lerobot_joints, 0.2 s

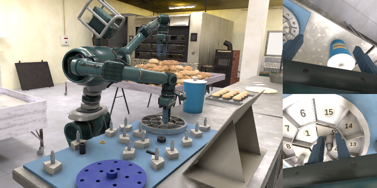R joints 92 30 -100 89 -88 81 64, 499 -124 64, 0 1 -100, -9 -100 -1, 25. L joints 155 45 -121 104 135 -99 51, 356 217 375, 0 0 -100, 0 100 0, 110. Torso joints 479. Base. Camera 781 -1221 436, -35 91 -21, 93 37 3
{"right_j1.pos": 91.9, "right_j2.pos": 30.2, "right_j3.pos": -100.1, "right_j4.pos": 89.0, "right_j5.pos": -87.7, "right_j6.pos": 80.6, "right_j7.pos": 63.6, "right_grip.pos": 23, "left_j1.pos": 154.7, "left_j2.pos": 44.9, "left_j3.pos": -120.7, "left_j4.pos": 104.0, "left_j5.pos": 135.3, "left_j6.pos": -99.5, "left_j7.pos": 50.7, "left_grip.pos": 100, "t1.pos": 478.8, "forward.pos": 0.0, "left.pos": 0.0, "turn_left.pos": 0.0}

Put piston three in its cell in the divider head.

{"right_j1.pos": 93.2, "right_j2.pos": 30.4, "right_j3.pos": -99.4, "right_j4.pos": 89.3, "right_j5.pos": -86.7, "right_j6.pos": 82.0, "right_j7.pos": 63.6, "right_grip.pos": 23, "left_j1.pos": 154.7, "left_j2.pos": 44.9, "left_j3.pos": -120.7, "left_j4.pos": 104.0, "left_j5.pos": 135.3, "left_j6.pos": -99.5, "left_j7.pos": 50.7, "left_grip.pos": 100, "t1.pos": 478.9, "forward.pos": 0.0, "left.pos": 0.0, "turn_left.pos": 0.0}
